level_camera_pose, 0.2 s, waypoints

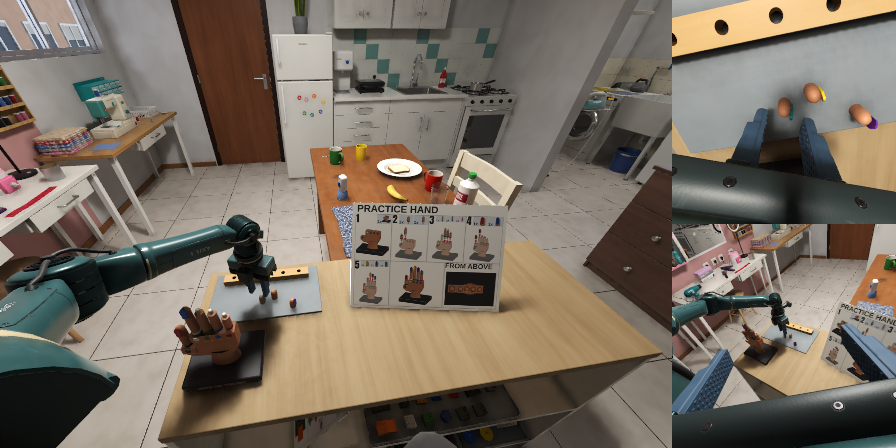R 226 66 122, -67 35 66, 69 -3 72, 110. L -215 572 472, 0 100 0, 96 -1 -26, 33. Base. Camera 637, 0 59 81, 100 0 0
R557517281433535566569497572110 L446643368500600500596499474033 B500500500

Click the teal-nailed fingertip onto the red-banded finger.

R556517280 L446645368500600500597500474033
